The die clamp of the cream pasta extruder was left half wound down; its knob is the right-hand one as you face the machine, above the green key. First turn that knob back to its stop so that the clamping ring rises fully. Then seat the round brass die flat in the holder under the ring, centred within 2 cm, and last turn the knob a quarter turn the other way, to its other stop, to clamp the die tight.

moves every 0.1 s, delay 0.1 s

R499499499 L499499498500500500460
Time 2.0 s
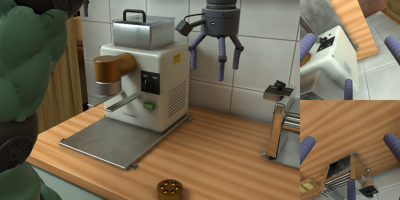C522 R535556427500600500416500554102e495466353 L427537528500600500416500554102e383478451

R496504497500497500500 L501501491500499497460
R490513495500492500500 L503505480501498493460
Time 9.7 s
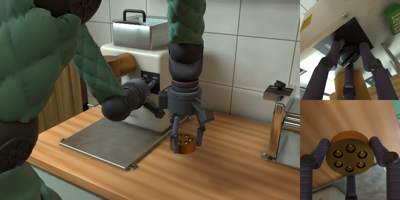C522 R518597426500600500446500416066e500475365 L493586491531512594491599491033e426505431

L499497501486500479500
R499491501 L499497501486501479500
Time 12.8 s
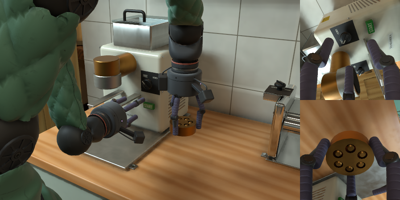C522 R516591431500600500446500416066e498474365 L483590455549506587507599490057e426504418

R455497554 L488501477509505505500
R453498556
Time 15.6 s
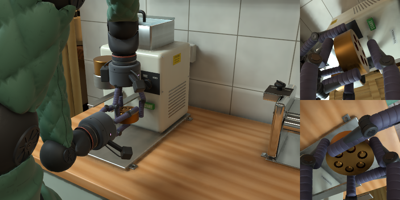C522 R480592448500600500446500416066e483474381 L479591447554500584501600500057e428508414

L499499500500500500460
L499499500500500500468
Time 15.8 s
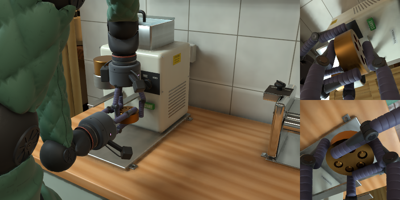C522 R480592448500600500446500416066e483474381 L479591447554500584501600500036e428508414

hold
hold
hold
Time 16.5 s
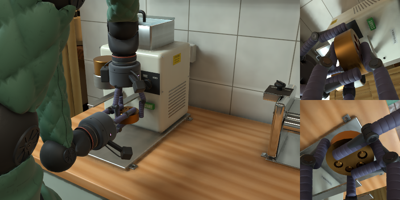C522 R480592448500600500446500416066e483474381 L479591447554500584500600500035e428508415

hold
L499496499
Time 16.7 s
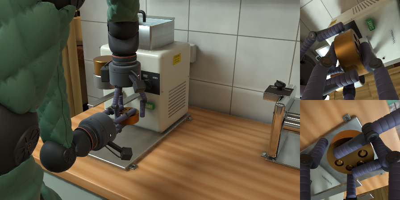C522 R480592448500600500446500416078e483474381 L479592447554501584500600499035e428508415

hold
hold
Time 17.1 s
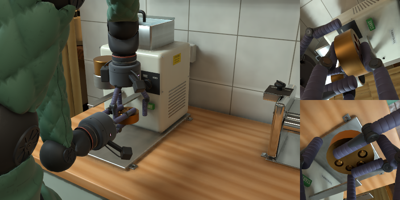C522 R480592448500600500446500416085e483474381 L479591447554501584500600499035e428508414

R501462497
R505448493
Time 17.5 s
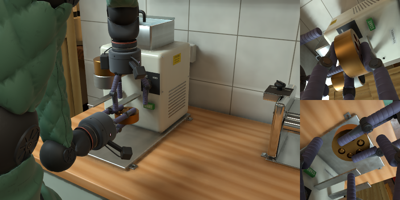C522 R482578446500600501446501416085e482468373 L479591447554500584500600499035e428508414

R543475461 L493498502
R551486455 L482498507
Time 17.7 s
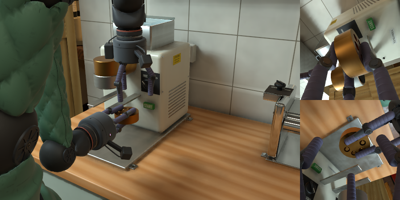C522 R486574443500600501446501416085e482466370 L479591447554500584500600499035e428508414

R553491452 L466498514
R553492452 L451498520
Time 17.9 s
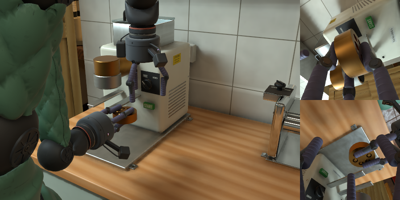C522 R494572436500600501446501416085e485465363 L477591448554501584500600499035e427508416

R549493455 L442498526e461505549
R543494461 L440498531
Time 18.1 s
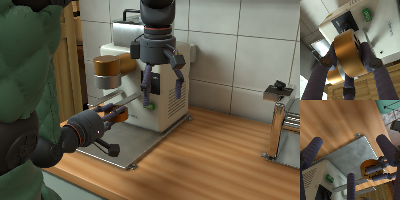C522 R505571426500600501446501416085e488463353 L467591453554501584500600499035e420508425

R532495471 L451499538
R519497482 L468499546501499500500
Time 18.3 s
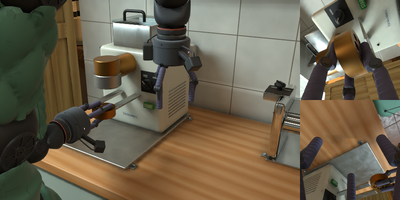C522 R510571422500600501446501416085e489463351 L460591457554501584500600499035e416508429

L487499550
L503499550
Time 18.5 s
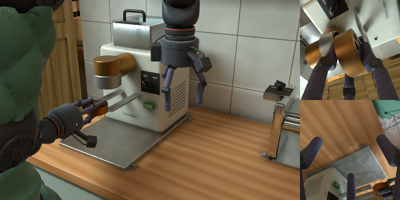C522 R513570419500600501446501416085e490462348 L455592464554501584500600499035e408509437

R500498499 L514500545
L520500541
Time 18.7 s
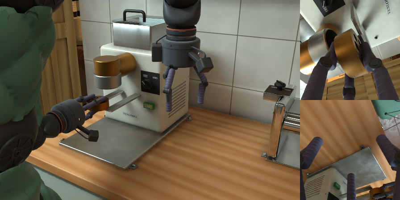C522 R513570419500600501446501416085e490462348 L456592472554500584500600500035e403510442

L519501533
L514502523
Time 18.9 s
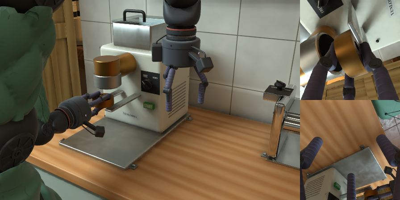C522 R513570419500600501446501416085e490462348 L460593480554500584500600500035e402510445

L507502512
L503501505
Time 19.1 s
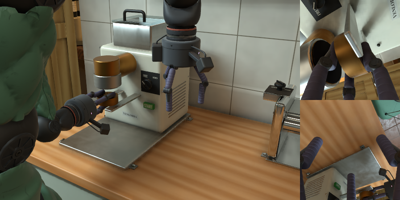C522 R513570419500600500446501416085e490462348 L462593483554500584500600500035e402511445

hold
hold
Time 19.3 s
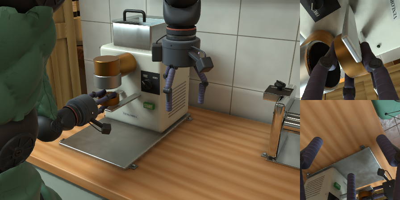C522 R513570419500600500446501416085e490462348 L462593483554500584500600500035e403511446

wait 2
L499499499500500500515
hold
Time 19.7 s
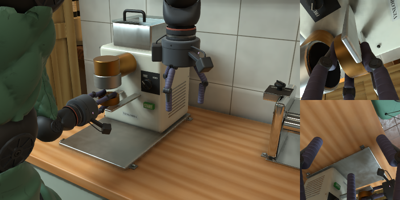C522 R513570419500600500446501416085e490462348 L462593483554500584500600500035e403511446

hold
hold
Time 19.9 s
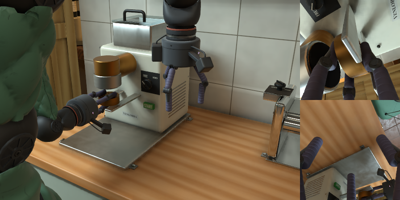C522 R513570419500600500446500416085e490462348 L462593483554500584500600500039e403511446

hold
hold
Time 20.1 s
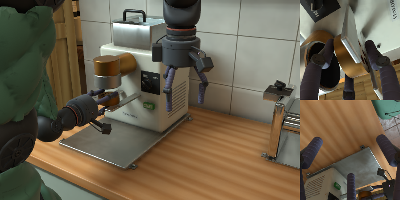C522 R513570419500600500446500416085e490462348 L462594483554500584500600500051e403511446

L496498494
L491498486
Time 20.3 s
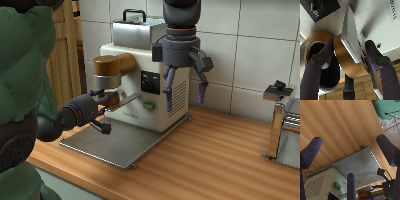C522 R513570419500600500446501416085e490462348 L462594483554500584500600500051e403511446

L483498474
L476498463
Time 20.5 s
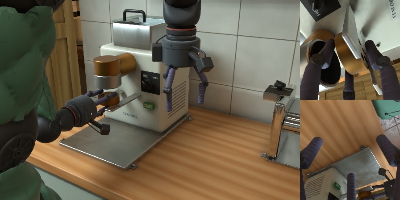C522 R513570419500600500446500416085e490462348 L460594480554500584500600500051e402511445

L479496455498499498500
L490494450495498496500
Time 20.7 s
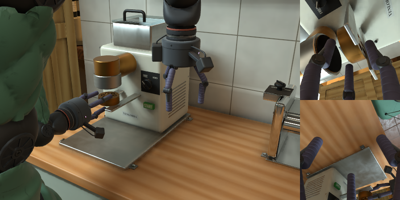C522 R513570419500600500446500416085e490462348 L457593475554500584500600500051e402511444

L509491452491495493500
L529489457487493491500
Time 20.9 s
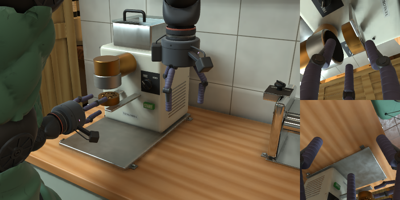C522 R513570419500600500446500416085e490462348 L456593468553502585502600496051e404510441

L544487466484491488500
L553486472482490487500
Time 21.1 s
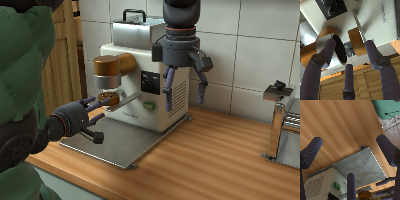C522 R513570419500600500446500416085e490462348 L460591461550506586507599490051e411507433

L555486486482490487500
L553486506483491488500
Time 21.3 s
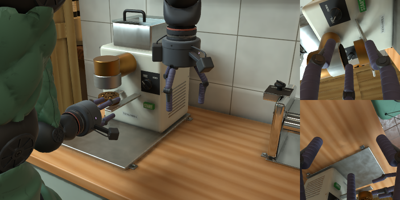C522 R513570419500600500446500416085e490462348 L469589457546510588515597481051e418501424

L546487528486493490500
L537488547489495492500
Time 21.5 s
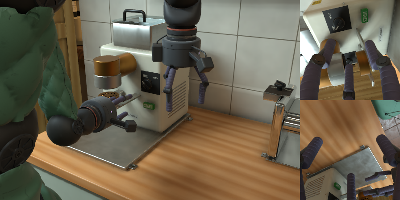C522 R513570419500600500446501416085e490462348 L478588458542516590522594473051e422498417

L529489559492497495500
L524490564494498496500
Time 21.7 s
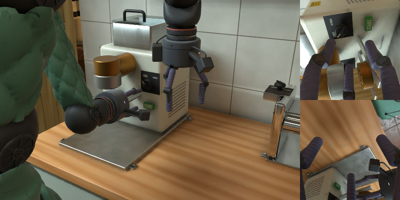C522 R513570419500600500446501416085e490462348 L485586468539520590528591468051e421496421

L520492561496499497500
L516496553497499498500
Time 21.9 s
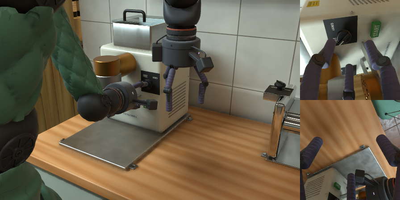C522 R513570419500600500446501416085e490462348 L489585478539521590530589466051e420496426

L513500541
L509502530
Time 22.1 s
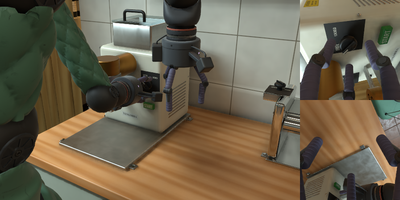C522 R513570419500600501446501416085e490462348 L492585485538522590531588465051e420498429

L506502520
L502501511
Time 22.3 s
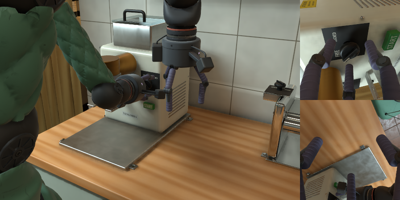C522 R513570419500600501446501416085e490462348 L493585489539523589531588464051e420499431

hold
hold
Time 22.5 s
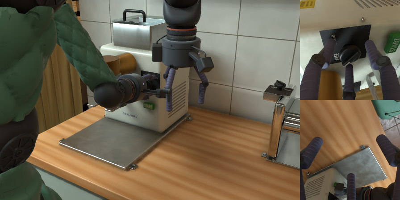C522 R513570419500600500446501416085e490462348 L494585490539523589531588464051e420500431

hold
L499499500500500500470
hold
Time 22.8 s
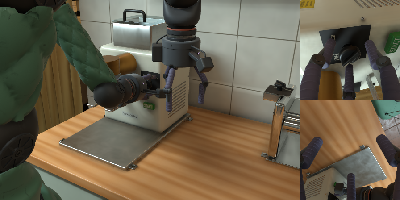C522 R513570419500600501446501416085e490462348 L494585490539523589531588464051e420500432

hold
hold
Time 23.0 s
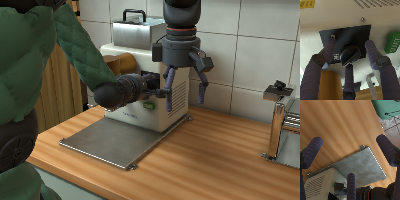C522 R513570419500600500446501416085e490462348 L494586490539523589531588464047e420500432

L498498500
hold
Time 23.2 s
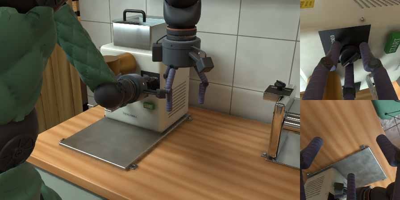C522 R513570419500600500446500416085e490462348 L494586491538523590531588465033e420500432

L499498500502501502500
L499498501504501506500
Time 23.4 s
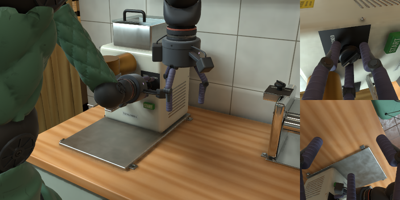C522 R513570419500600500446500416085e490462348 L494586491538523590531588465033e420500432

L499498501507501511500
L499498501510501516500
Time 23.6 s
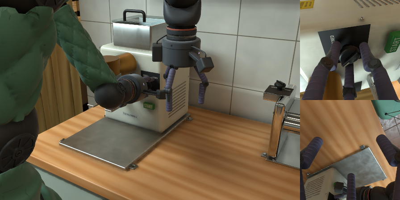C522 R513570419500600501446501416085e490462348 L494586491538522590528590466033e420500432

L499498501512501519500
L499498501514501521500
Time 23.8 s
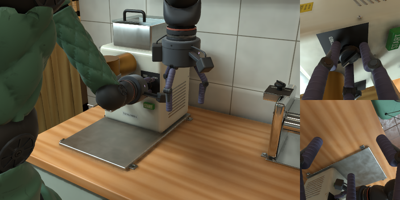C522 R513570419500600501446501416085e490462348 L494586491536520591520594471033e421501431

L499498501514501522500
L499498501514501522500
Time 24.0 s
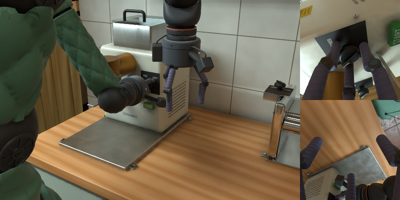C522 R513570419500600500446501416085e490462348 L493586491533517593507598480033e424503431

L499498501514501522500
L499498501514501522500
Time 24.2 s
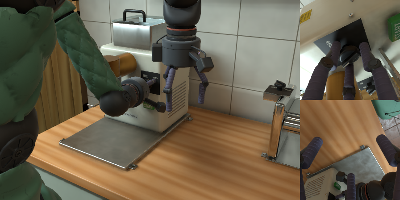C522 R513570419500600500446501416085e490462348 L493586491532514594498599486033e424504431

L499498501514501522500
L499498501514500521500
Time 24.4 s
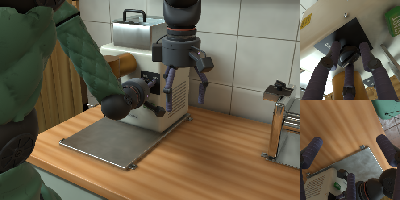C522 R513570419500600500446501416085e490462348 L493586491530510595483599495033e426507431

L499498501514500521500
L499497501514500522500
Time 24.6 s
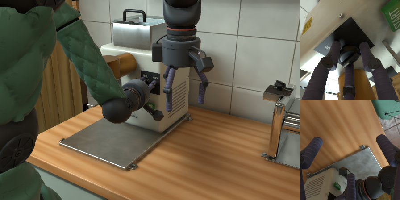C522 R513570419500600500446501416085e490462348 L493586491530506595473596502033e428508431

L499498501514500522500
L499498501513500522500
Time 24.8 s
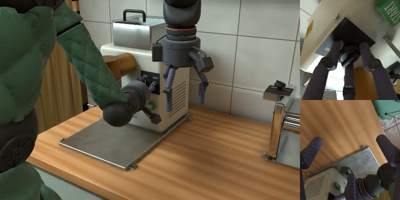C522 R513570419500600500446501416085e490462348 L493586491529503596464593508033e428509431

L499498501513500522500e507509507
L499498501513500522500
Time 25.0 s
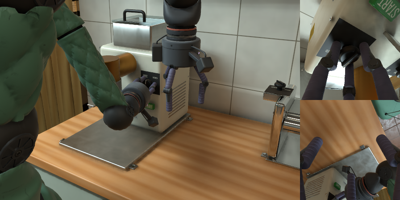C522 R513570419500600500446501416085e490462348 L493586491529499596454587515033e429511432

L500498501514500522500
L500498501514500522500
